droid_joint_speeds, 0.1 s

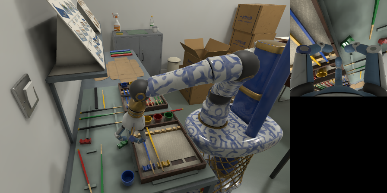R joints -63 42 -69 95 35 61 34, 549 104 61, 16 -14 -98, 68 -70 21, 34, tips 0 -25 132, 21 12 132, -22 12 132. Torso joints 418. Base. Camera 606 573 569, -21 -81 -54, -97 26 0

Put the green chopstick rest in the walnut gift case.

[0.58, 0.25, 0.18, -0.41, 0.41, 0.30, 0.58, 0.76, 0.000, 0.000, 0.000, 0.000, 0.000, 0.000, 0.000, 0.000, 0.000, 0.000, 0.000, 0.000, 0.00]
